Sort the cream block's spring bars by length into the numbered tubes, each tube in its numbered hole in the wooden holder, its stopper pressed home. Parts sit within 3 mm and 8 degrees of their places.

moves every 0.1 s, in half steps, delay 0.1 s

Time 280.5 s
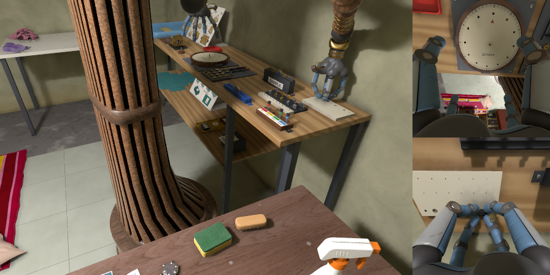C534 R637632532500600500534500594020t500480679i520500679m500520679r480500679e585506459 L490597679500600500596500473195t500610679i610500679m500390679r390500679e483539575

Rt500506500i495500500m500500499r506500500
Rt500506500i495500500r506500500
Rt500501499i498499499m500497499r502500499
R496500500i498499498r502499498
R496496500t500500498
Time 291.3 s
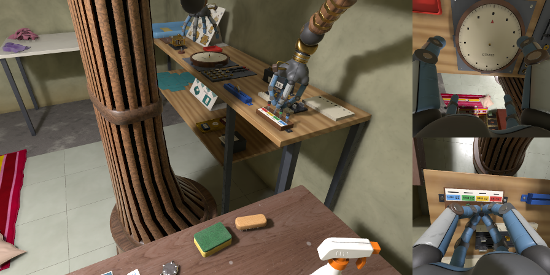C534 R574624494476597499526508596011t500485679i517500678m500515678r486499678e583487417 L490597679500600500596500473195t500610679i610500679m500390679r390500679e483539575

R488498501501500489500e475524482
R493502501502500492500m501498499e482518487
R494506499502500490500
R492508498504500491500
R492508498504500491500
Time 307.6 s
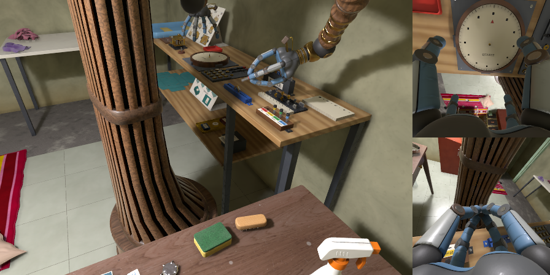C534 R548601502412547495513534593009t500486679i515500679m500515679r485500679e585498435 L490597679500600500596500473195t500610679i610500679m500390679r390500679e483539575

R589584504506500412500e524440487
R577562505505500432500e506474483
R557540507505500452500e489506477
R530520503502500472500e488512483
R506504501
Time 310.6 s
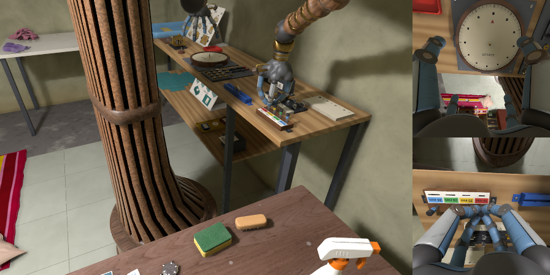C534 R567626503494600502530500595010t500485679i515500679m500515679r485500679e577496416 L490597679500600500596500473195t500610679i610500679m500390679r390500679e483539575

Rt500502499i497500499m500496498r502500499
Rt500501500i499500500m500499500r501500500
Rt500499500i501500500m500501500r499500500
Rt500499500i501500500m500501500r498500500
Rt500498500i502500500m500502500r498500500
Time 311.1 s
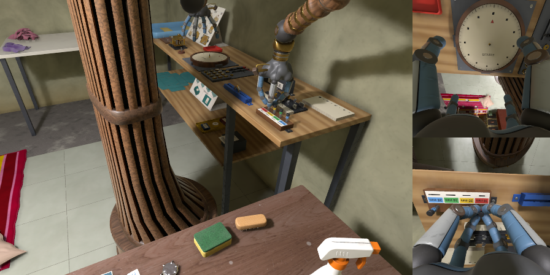C534 R567626503494600502530500595012t500484680i516500679m500516680r484500679e577496416 L490597679500600500596500473195t500610679i610500679m500390679r390500679e483539575

Rt500497500i503500500m500503500r497500500
Rr498500500
Ri501500500r499500500
Rt500500499
Rm500500499
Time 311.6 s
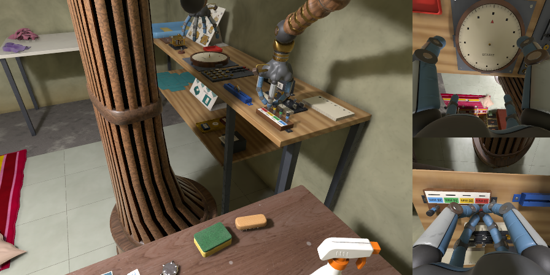C534 R567626503494600502530500595018t500481680i519500679m500519680r481500679e577496416 L490597679500600500596500473195t500610679i610500679m500390679r390500679e483539575

hold
R496498500
hold
hold
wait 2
R496498500
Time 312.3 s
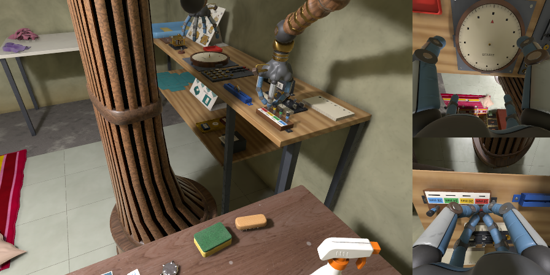C534 R567626503494600502530500595017t500482679i518500679m500518679r481500679e577496416 L490597679500600500596500473195t500610679i610500679m500390679r390500679e483539575

hold
hold
R496498503
hold
hold
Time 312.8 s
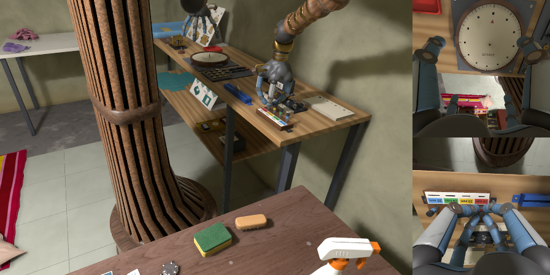C534 R567626503494600502530500595017t500482679i518500679m500518679r481500679e577497416 L490597679500600500596500473195t500610679i610500679m500390679r390500679e483539575

R496498500
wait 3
R497496501t500498500i502500500m500502500r498500500
R497492501
R498486499t500498500
R498480499
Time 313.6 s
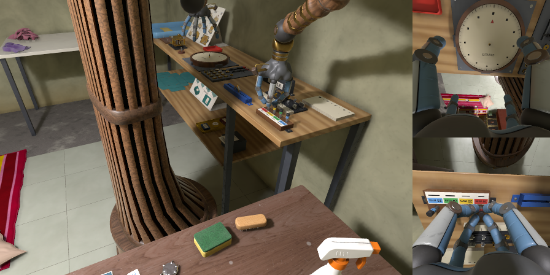C534 R566625504494600502530500595020t500480679i520500679m500520678r480500679e577496416 L490597679500600500596500473195t500610679i610500679m500390679r390500679e483539575

R497472501
R496468498t500499500i502500500m500502500r499500500
R500478491499502497500
R506492483500504496500
R511498472498504495500
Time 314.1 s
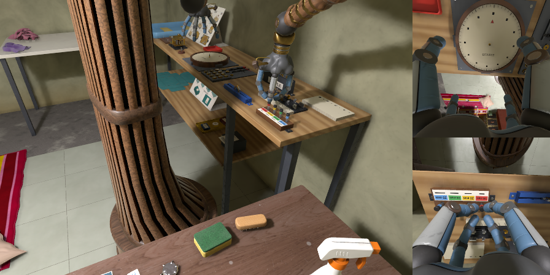C534 R567619502494600502531500595023t500479679i521500679m500521678r479500679e578493414 L490597679500600500596500473195t500610679i610500679m500390679r390500679e483539575

R514498465496504494500
R510498469496504494500
R506500478498502495500
hold
R499498497
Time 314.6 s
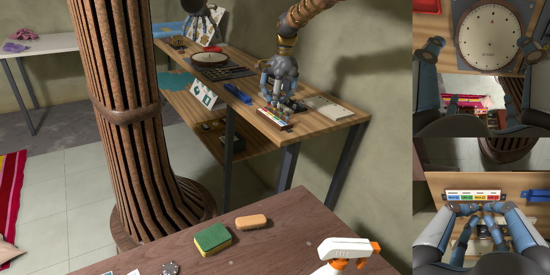C534 R570619495499600500534500594024t500479679i522500679m500522679r479500679e575491408 L490597678500600500596500473195t500610679i610500679m500390679r390500679e483539575

hold
R497498501
R497500501
R497510501
R497520501
R496524503e502514514
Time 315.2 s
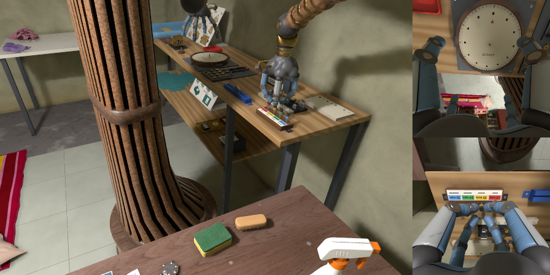C534 R571620494500600500534500594024t500478679i522500679m500522679r479500679e575491408 L490597679500600500596500473195t500610679i610500679m500390679r390500679e483539575

R496520503e503512512
R497512501e501508507
Re500504504
hold
hold
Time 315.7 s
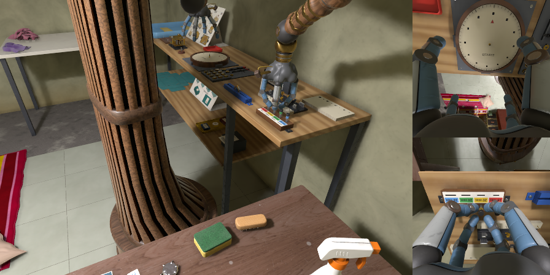C534 R571625495500600500534500594024t500478679i522500679m500522679r479500679e575494410 L490597679500600500596500473195t500610679i610500679m500390679r390500679e483539575

R496502500t500501500i498500500m500498500r501500500
R497506501t500503499i495500498m500497499r504500498
Rt500501500i498500500m500499500r501500500
Rt500502499i496500498m500497498r504500498
Rt500501501i499500501m500499501r501500501
Rt500504501i496500501m500497501r504500501
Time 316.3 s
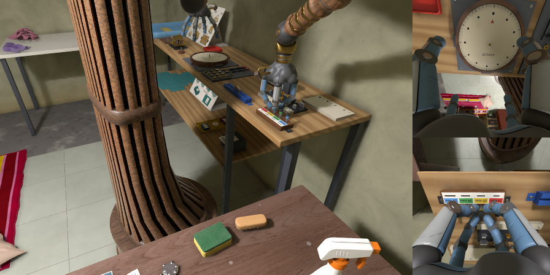C534 R571626495500600500534500594020t500480678i519500678m500520678r481500678e574494410 L490597679500600500596500473195t500610679i610500679m500390679r390500679e483539575

Rt500504501
Rt500506500i494500500m500495500r505500500
Rt500506499i493500499m500495499r506500499
Rt500501499i498500499m500494500r501500499
Rt500504498i494500497m500496498r505500497
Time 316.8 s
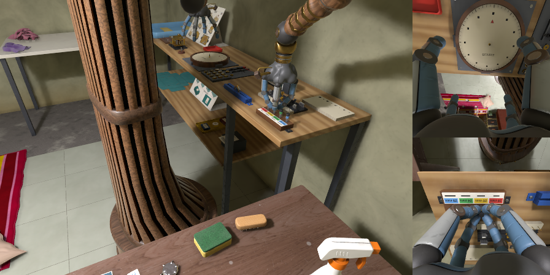C534 R571626495500600500534500594011t500486680i515500680m500516679r485500680e574494410 L490597679500600500596500473195t500610679i610500679m500390679r390500679e483539575

Rt500507496i490500494m500492495r510500495
hold
hold
Rt500506497r508500495
hold
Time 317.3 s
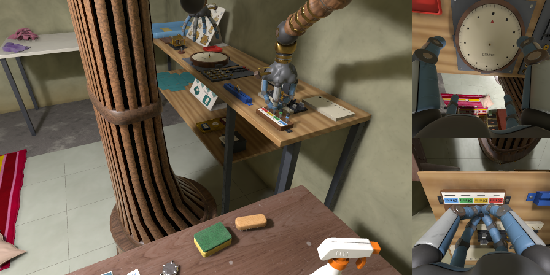C534 R571626495500600500534500594009t500486679i514500680m500515679r485500680e574494410 L490597679500600500596500473195t500610679i610500679m500390679r390500679e483539575

hold
hold
R497494501
R498488499
R496480498
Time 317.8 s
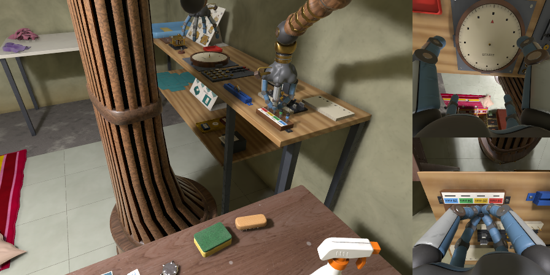C534 R571625495500600500534500594009t500486679i514500680m500515679r485500679e575494410 L490597679500600500596500473195t500610679i610500679m500390679r390500679e483539575

R494472499499500502500
R481474498500494520500
R468478498500486538500e523474513
R466476497503478546500e512488508
R462474500506472549500r508499496e513494515
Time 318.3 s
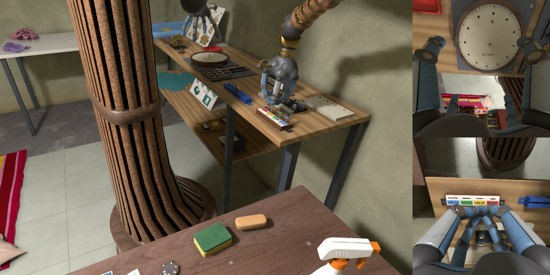C534 R567619494486599499529505596009t500487679i514500680m500515679r485500679e577489410 L490597679500600500596500473195t500610679i610500679m500390679r390500679e483539575

R464474501508468548500
R469474501517460543500
R475476502527450537500e489530506
R477478502532446535500e470556499
R478478501538444533500e449578496
